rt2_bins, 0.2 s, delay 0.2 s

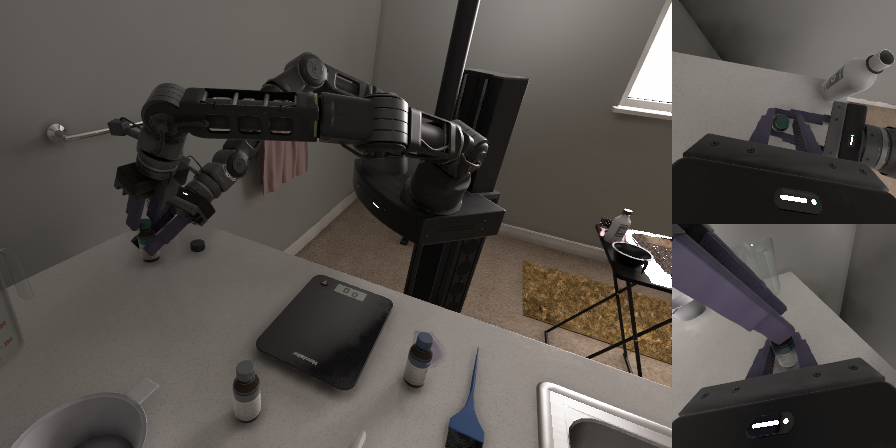R 758 169 39, 72 54 -44, 60 -80 0, 31. L 753 164 96, 32 -37 -87, -75 -66 0, 33. Camera 629 865 456, -33 -81 -48, -94 34 8

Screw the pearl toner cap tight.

0 128 128 128 128 128 128 255 128 128 129 128 128 191 179
